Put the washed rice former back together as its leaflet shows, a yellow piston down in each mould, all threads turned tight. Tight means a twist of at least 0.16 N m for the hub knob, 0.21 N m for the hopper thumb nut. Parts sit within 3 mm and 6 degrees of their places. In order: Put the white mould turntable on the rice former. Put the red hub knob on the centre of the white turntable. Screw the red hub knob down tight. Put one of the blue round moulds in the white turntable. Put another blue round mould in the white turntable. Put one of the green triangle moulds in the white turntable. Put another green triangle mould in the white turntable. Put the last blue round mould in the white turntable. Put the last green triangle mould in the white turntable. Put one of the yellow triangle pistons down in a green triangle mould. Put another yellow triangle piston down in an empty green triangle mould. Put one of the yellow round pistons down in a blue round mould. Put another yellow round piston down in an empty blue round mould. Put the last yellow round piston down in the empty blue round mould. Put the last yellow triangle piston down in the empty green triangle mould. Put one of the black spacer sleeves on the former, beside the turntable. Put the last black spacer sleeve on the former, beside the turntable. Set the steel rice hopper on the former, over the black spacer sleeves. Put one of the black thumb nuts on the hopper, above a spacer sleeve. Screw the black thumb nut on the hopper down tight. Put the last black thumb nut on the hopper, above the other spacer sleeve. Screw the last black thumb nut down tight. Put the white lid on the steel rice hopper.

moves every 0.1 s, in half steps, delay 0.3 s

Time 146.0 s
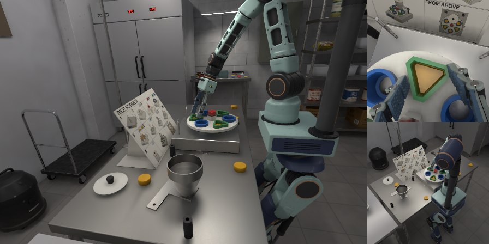C523 R512586496461591488472500596068e583458464

R498474499
R492460487501500498500
R482454473502500497500
R467462450502502494500
R453478431501504491500
R445490418502504490500
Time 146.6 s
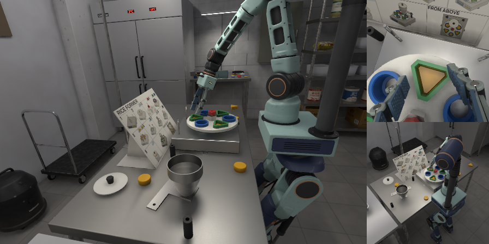C523 R510578494462592489473500596068e585456457

R441494413502504490500
R439498409502504490500
R440502412502504490500
R440504412501504488500
R441508413501506488500
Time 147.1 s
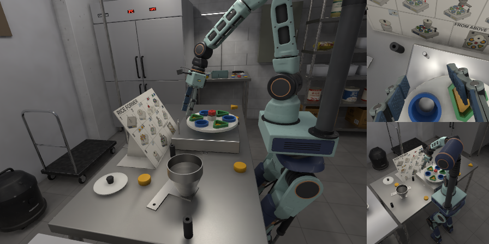C523 R495575472471595493476500597068e582456452

R443514414502506490500
R442518411502504490500
R442518411500504490500
R441518413500504490500
R441520413502504490500
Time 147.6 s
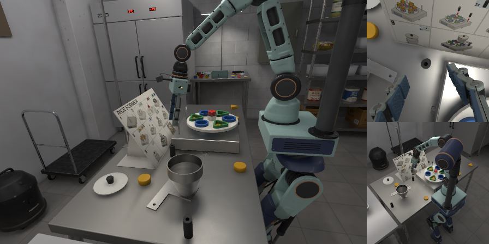C523 R479578447482598497480500598068e565460451

R440520412502504490500
R441522413501504491500
R447528419501504491500
R451544427500504493500
R457562439500502493500
